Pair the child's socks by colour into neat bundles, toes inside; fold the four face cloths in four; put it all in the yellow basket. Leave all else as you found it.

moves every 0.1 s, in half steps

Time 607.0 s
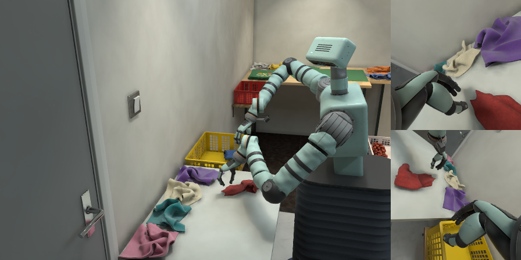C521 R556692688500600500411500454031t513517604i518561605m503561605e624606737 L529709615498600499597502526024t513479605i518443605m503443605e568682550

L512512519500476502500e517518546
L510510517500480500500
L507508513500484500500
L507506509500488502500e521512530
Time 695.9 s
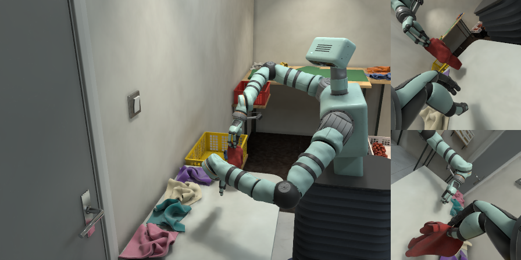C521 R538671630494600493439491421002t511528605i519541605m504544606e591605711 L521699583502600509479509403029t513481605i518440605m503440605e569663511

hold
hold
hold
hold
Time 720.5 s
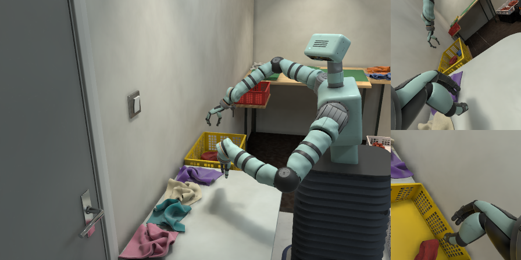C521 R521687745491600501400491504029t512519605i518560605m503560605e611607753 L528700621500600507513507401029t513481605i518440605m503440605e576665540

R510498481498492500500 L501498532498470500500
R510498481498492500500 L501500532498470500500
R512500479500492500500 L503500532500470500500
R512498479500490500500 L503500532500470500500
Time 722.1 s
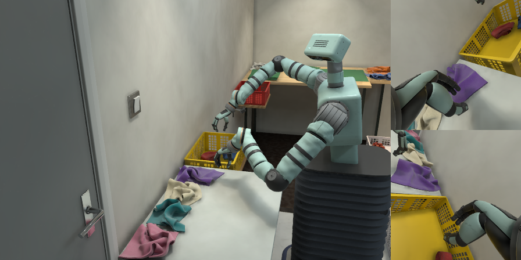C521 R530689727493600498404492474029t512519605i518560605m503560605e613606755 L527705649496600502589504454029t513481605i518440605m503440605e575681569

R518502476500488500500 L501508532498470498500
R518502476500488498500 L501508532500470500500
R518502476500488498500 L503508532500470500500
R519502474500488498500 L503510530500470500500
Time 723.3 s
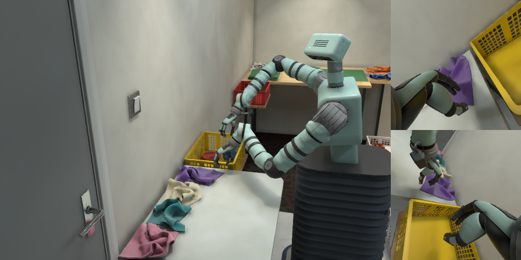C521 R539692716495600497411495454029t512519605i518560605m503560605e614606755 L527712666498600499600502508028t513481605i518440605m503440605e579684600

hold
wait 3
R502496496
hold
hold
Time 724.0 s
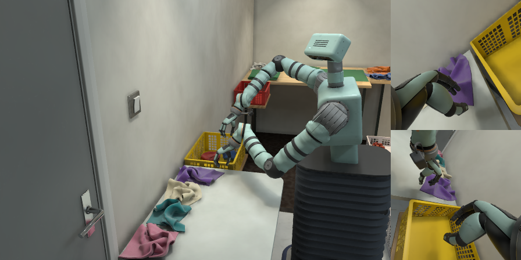C521 R538692716495600497411495454029t512519605i518560605m503560605e614606755 L527712666498600499600502508028t513481605i518440605m503440605e579684600

L496504496
L491512495500496500500
R502498496 L489518495500494500500
L488524497502494500500
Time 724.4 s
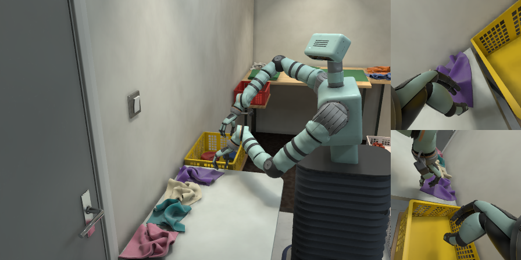C521 R538692715495600497411495454029t512519605i518560605m503560605e613606755 L525715666498600499599502511028t513481605i518440605m503440605e579684600

L492528497
L496526498500498500500
R504496496 L500522498500498500500
L500516498
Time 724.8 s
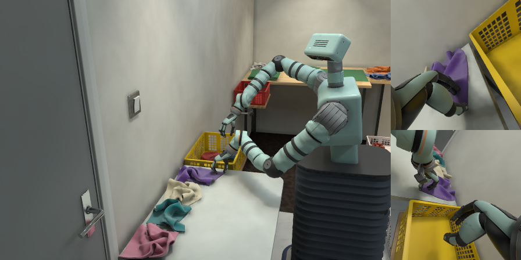C521 R538692715495600497411495454029t512519605i518560605m503560605e613606755 L524722666498600499599502513028t513481605i518440605m503440605e579684600

L502508498
Li500499500
L502504498500500500500
Lt500501500
Lt500497500i500503500m500502500
Lt500495500i500505500m500504500
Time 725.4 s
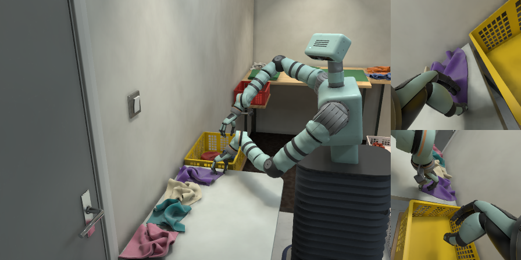C521 R539692715495600497411495454029t512519605i518560605m503560605e613606755 L524722666497600500599503513027t512480604i518441605m503441605e579684600

Lm500504500
Lt500495500i500505500m500504500
Lt500496500i500505500m500504500
Lt501496500i500505500m500504500
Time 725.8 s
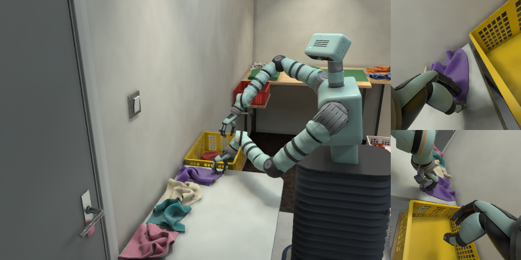C521 R539692715495600497411495454029t512519605i518560605m503560605e613606755 L524722666497600500599503513017t512476604i518447605m503446605e579684600

Lt501496500i500506500m500504501
Lt500495500i500506500m500504501
Lt500495500i500506500m500505500
L502504498t500495500i500506500m500505500
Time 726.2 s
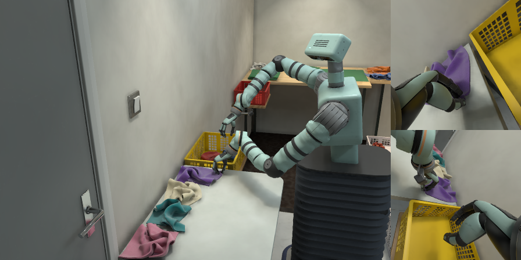C521 R538692715495600497411495454029t512519605i518560605m503560605e613606755 L524722666497600500599503513006t512471605i518453606m503452605e579684600

Lt500495500i500507499m500505500
Lt500494500i500507499m500505500
Lt500493500i500507498m500505500
Lt500498499m500506499
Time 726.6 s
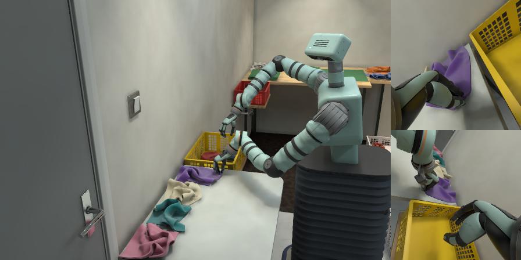C521 R539692715495600497411495454029t512519605i518560605m503560605e613606755 L524721666497600500599503513001t512470606i519457606m503455606e578684600

Lt501491498i499506498m500504499
Lt502482494i498511496m501506497
Lt503474490i497515493m501508496
Lt503473489i497517492
hold
Lm501509495
hold
hold
hold
hold
Lm500508496
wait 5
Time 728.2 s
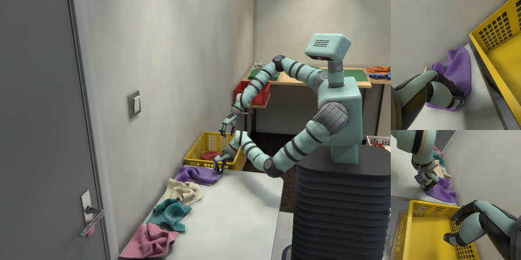C521 R539692715495600497411495454029t512519605i518560605m503560605e613606755 L524721666497600500599503513000t512470606i519457606m503457606e578684600

L506492497
L510478495
L517468492500504500500e499504488
L527466489500510502500
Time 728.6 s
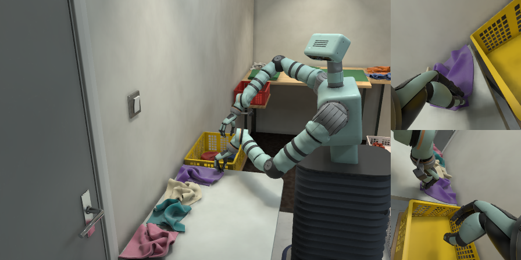C521 R538692715495600497411495454029t512519605i518560605m503560605e613606755 L526718665498600500599502512000t513470606i519457606m503457606e579685599

L540468482500518502500
L551472472500526500500
L557480468500528500500
L555484464500528500500e512512442
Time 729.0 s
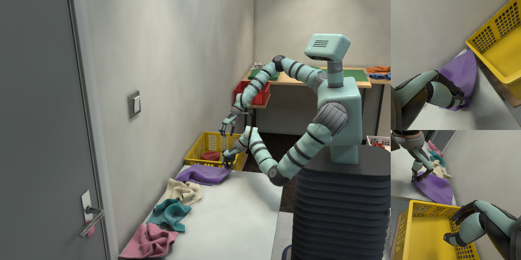C521 R538692715495600497411495454029t512519605i518560605m503560605e613606755 L536712660496600501600504494000t513470606i519457606m503457606e583689589

L548488463500530500500e505504437
L540492460500530500500e501498434
L535494454498532498500
L533494448498532498500
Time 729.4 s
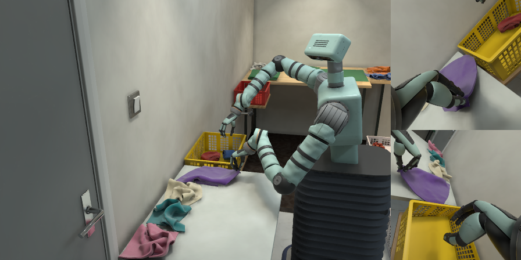C521 R538692715495600497411495454029t512519605i518560605m503560605e613606755 L545710651496600501596504471000t513470606i519457606m503457605e584689574

L530492444500532500500
L526492441500532500500
L524496439500532498500
L520498440500530498500
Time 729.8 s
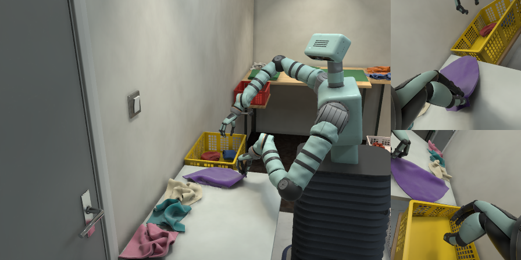C521 R538692715495600497411495454029t512519605i518560605m503560605e613606755 L551709639496600502586504449000t514470606i519457606m503458605e585684554

L518498440500530498500
L518498440500530500500
L516498440500528500500
L514500438500526498500e512432426
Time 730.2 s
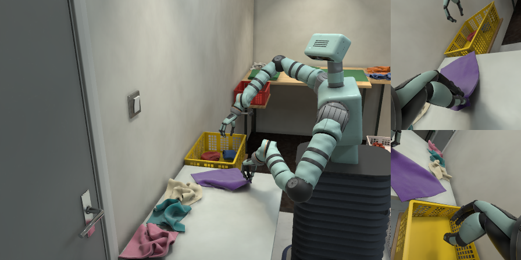C521 R538692715495600497411495454029t512519605i518560605m503560605e613606755 L555710625497600502572504431000t514470606i519457606m503458605e588673536

L509500437500526500500e515424430
L507502437500526500500
L507502437500526500500
L507502437500526498500
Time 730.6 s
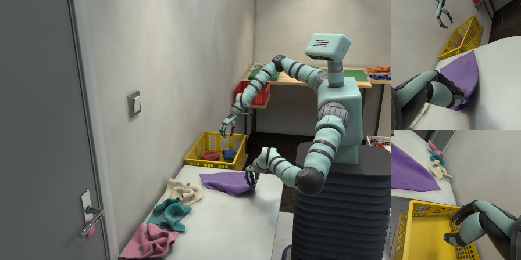C521 R538692715495600498411495454029t512519605i518560605m503560605e613606755 L556710611497600503556504417000t515470606i519457606m503459605e592656521

L505502437500524498500
L503502437500522500500
L502504439500520500500
L500506440500518500500
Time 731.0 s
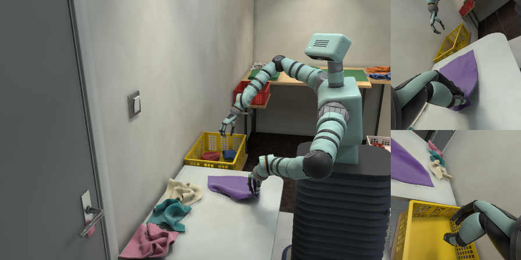C521 R538692715495600498411495454029t512519605i518560605m503560605e613606755 L557711597499600503541503409000t515470606i519458606m503460604e594637515

L500506444500514500500
L499504452500512500500
L498502460500510500500
L497502470500508500500
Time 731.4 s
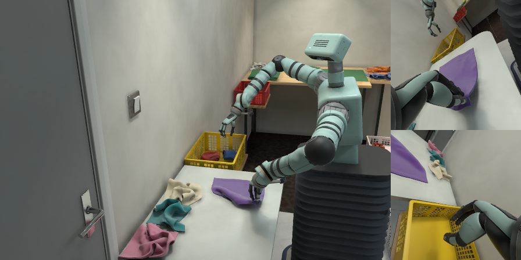C521 R538692715495600498411495454029t512519605i518560605m503560605e613606755 L556713586499600503532504405000t515470606i519458606m503460604e594626514

L501500486
hold
hold
hold
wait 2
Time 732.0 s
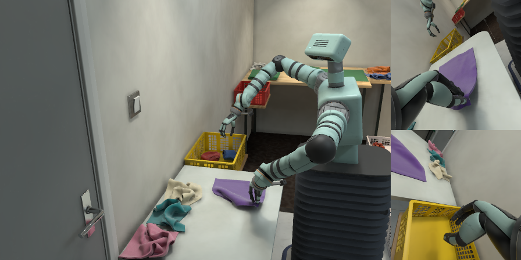C521 R538692715495600498411495454029t512519605i518560605m503560605e613606755 L556713584499600503531504405000t515470606i519458606m503460604e594625514

L504498502
hold
hold
R509498487
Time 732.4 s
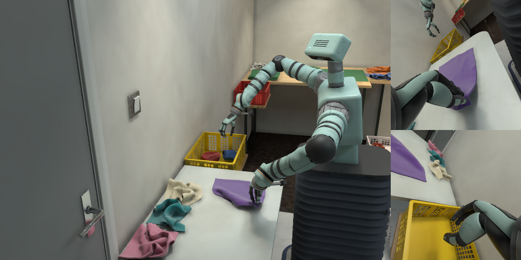C521 R538692715495600498411495454029t512519605i518560605m503560605e613606755 L556713584499600503531504405000t515470606i519458606m503460604e594625514

R515500472
R520500458
R523502447500502498500
R528504443
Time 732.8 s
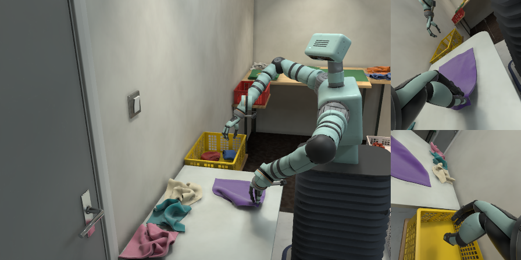C521 R542693704496600498411496455029t512519605i518560605m503560605e613608755 L556713584499600503531504405000t515470606i519458606m503460604e594625514

R529504437500502500500
R529506435
R529508435500502500500
R529508435
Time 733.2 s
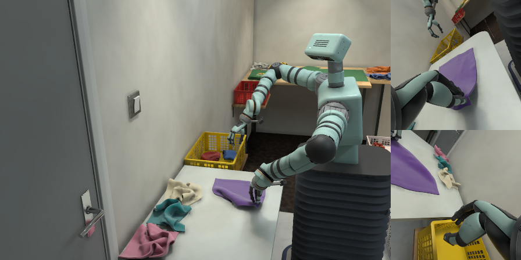C521 R548694690496600499410496456029t512519605i518560605m503560605e610616754 L556713584499600503531503405000t515470606i519458606m503460604e594625514

R529508437500502500500
R529510437500504500500
R529510437
R529510437e469522469
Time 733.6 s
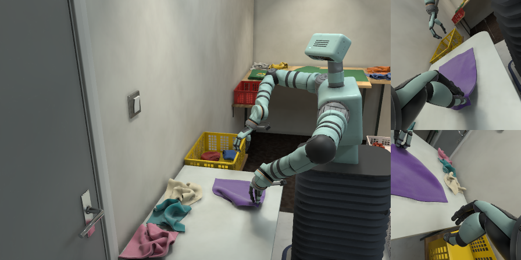C521 R554697675496600499409496458029t512519605i518560605m503560605e604622749 L556713584499600503531503405000t515470606i519458606m503460604e594625514

R529512437500502498500e466522463
R530512439e468528461
R530514439500502500500e470530459
R532516438e471532455
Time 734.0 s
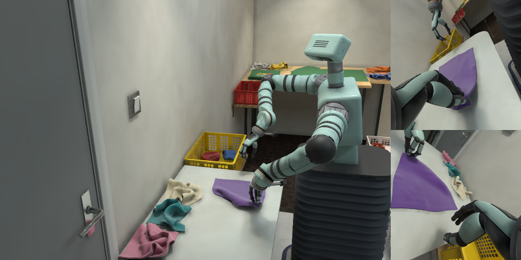C521 R560701661497600499409497460029t512519605i518560605m503560605e597628740 L556713584499600503531503405000t515470606i519458606m503460604e594625514

R532518438e473534453
R530520441500502500500e475534450
R530520441
R530522441
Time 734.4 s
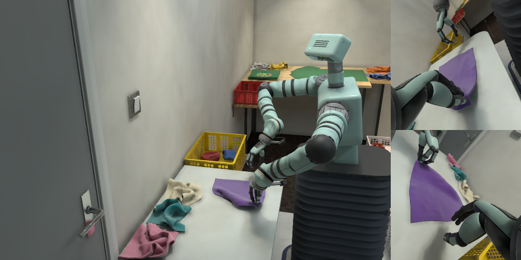C521 R567706647497600499408497460029t512519605i518560605m503560605e591636729 L556713584499600503531503405000t515470606i519458606m503460604e594625514

R530524441498502500500
R526522445
R525520453
R520516464500500500500
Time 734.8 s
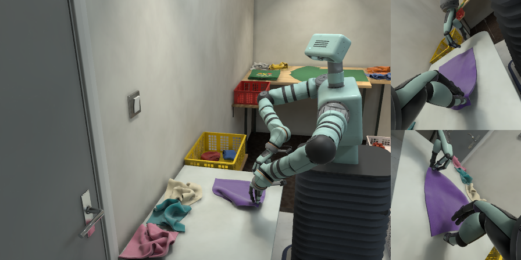C521 R572711635497600499408497461029t512519605i518560605m503560605e589645717 L556713584499600503531504405000t515470606i519458606m503460604e594625514

R515510472
R510504485
hold
hold
hold
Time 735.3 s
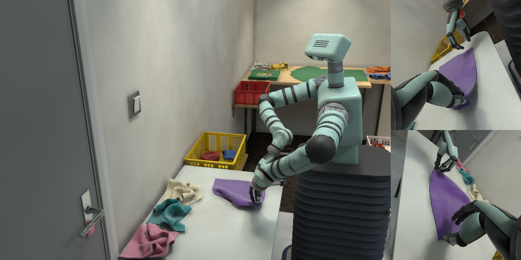C521 R573713632498600499408497461029t512519605i518560605m503560605e588647713 L556713584499600503531504405000t515470606i519458606m503460604e594625514

hold
R502498502
R500498504e498492500
R501498506
R502496504
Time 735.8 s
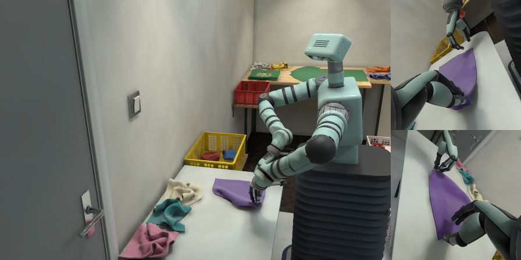C521 R573713633498600499408497461029t512519605i518560605m503560605e588646714 L556713584499600503531504405000t515470606i519458606m503460604e594625514

hold
hold
R502504502
R500512502
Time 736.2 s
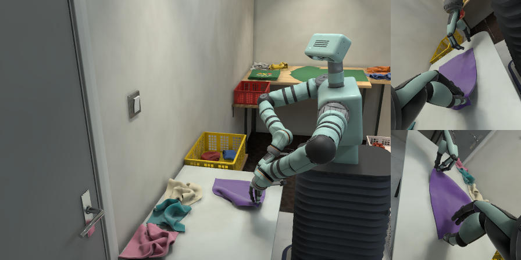C521 R573714633498600499408497461029t512519605i518560605m503560605e588647714 L556713584499600503531504405000t515470606i519458606m503460604e594625514

R500518500500498500500
R500522500
R500524502500498500500
R500522502500496500500
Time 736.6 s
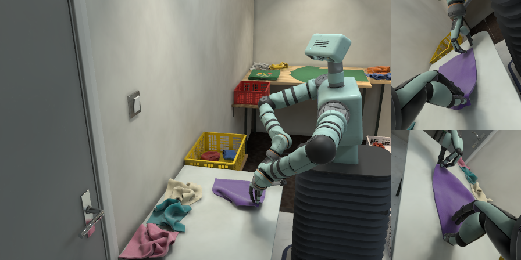C521 R573719633498600499409498460029t512519605i518560605m503560605e589650713 L556713584499600503531504405000t515470606i519458606m503460604e594625514

R500518502
R502512502
R502506502
hold
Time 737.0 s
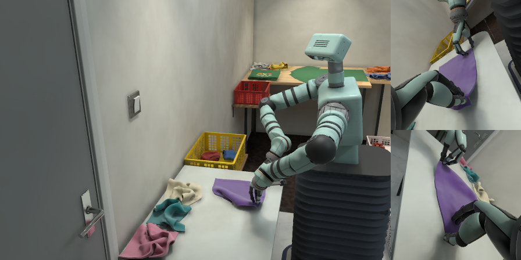C521 R573722633498600499409498459029t512519604i518560605m503560605e590652713 L556713584499600503531504405000t515470606i519458606m503460604e594625514

hold
Rm500500501
Rt501505500i500496500m500496500
hold
Ri500496500m500495500
Rt500504500i500496500m500496500
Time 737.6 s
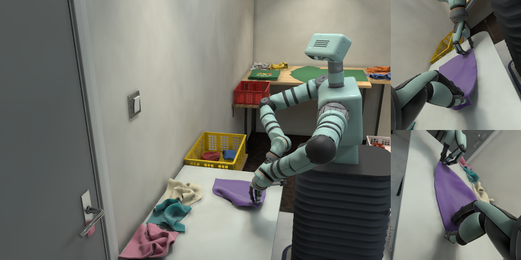C521 R572722633498600499409498459021t513523604i518557605m503557605e590652713 L556713584499600503531504405000t515470606i519458606m503460604e594625514

Rt500504500i500496500m500496500
Ri500496500m500496500
Rt500504500i500496500m500496500
Rt500504500i500496500m500496500
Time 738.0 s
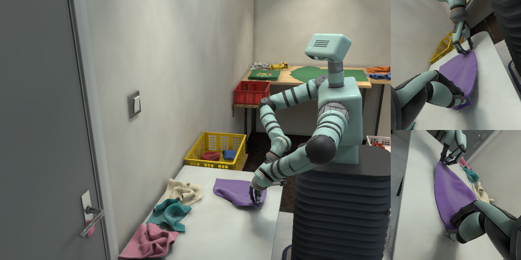C521 R572722633498600499409497459013t513527604i518552605m503552605e590652713 L556713584499600503531504405000t515470606i519458606m503460604e594625514

Rt500504500i500496500m500496500
Rt500504500i500495500m500496500
Rt500504500i500495500m500496500
Rt500504500i500495500m500496500
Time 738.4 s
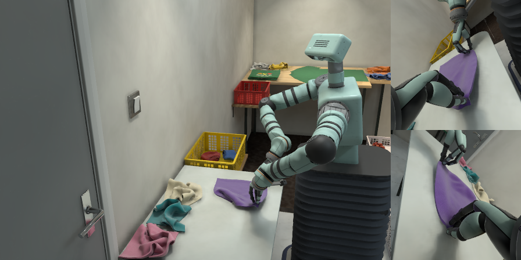C521 R572722633498600499409497459004t513531605i518547605m503548605e590652713 L556713584499600503531504405000t515470606i519458606m503460604e594625514

Rt500505500i500495500m500496500
Rt500505500i500494500m500496501
Rt500506500i500494499m500495500
Rt500507499i500493498m500494500
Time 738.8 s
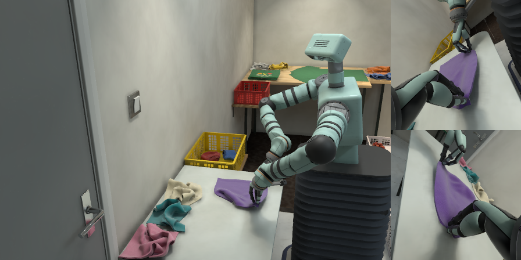C521 R572721633498600499409497459000t513534606i518543606m503545606e590652713 L556713584499600504531504405000t515470606i519458606m503460604e594625514

Rt500508498i499495498m500497499
R502504502500500500500t501515494i498491496m501495497
Rt502523491i498487494m501492496
R502502504t503525489i498486493m501492496
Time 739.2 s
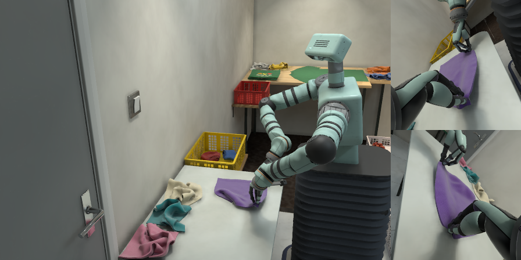C521 R573722633498600499409497459000t511535605i517539604m504543605e590652713 L556713584499600504531504405000t515470606i519458606m503460604e594625514

hold
hold
Ri498488494
hold
Rt505522491
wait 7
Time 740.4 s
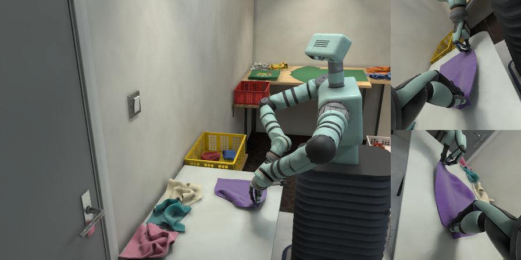C521 R573722633498600499409497459000t510538605i518538604m504542605e590652713 L556713584499600503531504405000t515470606i519458606m503460604e594625514

R500490502 L502492502
R500478502e492482501 L502486502500498500500
R500466504e490474503 L500478504500496500500
R500454504500500502500e493470507 L502474504500494502500
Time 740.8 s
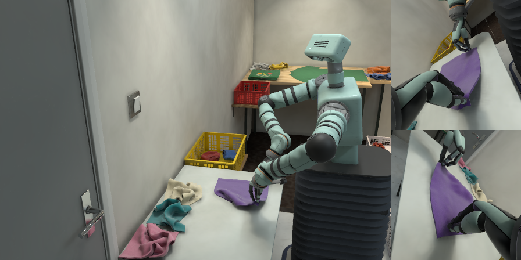C521 R572718633498600499409497459000t510539605i518538604m504542605e589649714 L556711584499600504532504405000t515470606i519458606m503460604e594623514

R500446504e493466507 L503468506500492502500
R499442506498502502500e491464509 L501462506500492500500
R495442509t502498500i500503501m499499500e493464511 L499458508500490500500
R491444511500504502500e493462511 L495456511502490500500
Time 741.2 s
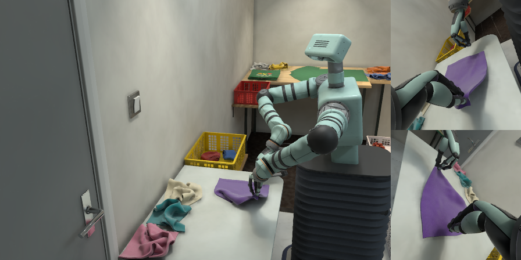C521 R571705634496600498409496460000t510538605i518540605m504543606e587641716 L556703585498600503539504408000t515470606i519458606m503460604e595616514

R489444513500506502500m500499500e495460511 L491454513502490500500
R489444513t502507498i499496499m500498499e497460514 L490452515502488502500
R488444515498504502500t502506498i499497499e500458516 L488450515502488502500
R486444518498506502500t502503499i500499499m500499499 L488448517502490502500
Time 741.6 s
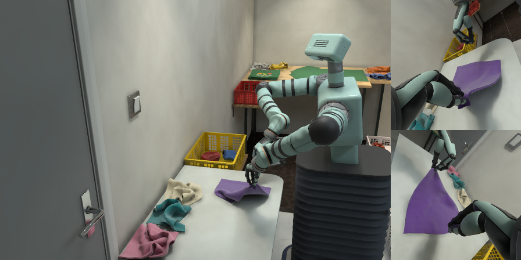C521 R568693637495600498407494463000t511536605i518541605m503542606e587632719 L553693588497600505546506412000t515470606i519458606m503460604e596609515

R486444520500504502500t502502500 L488448517502490502500
R486444520500504502500 L488446517502488500500
R488444517500506502500t502502499i500501500 L488446515502490500500
R490444515500506502500i500502501 L490448515502490502500
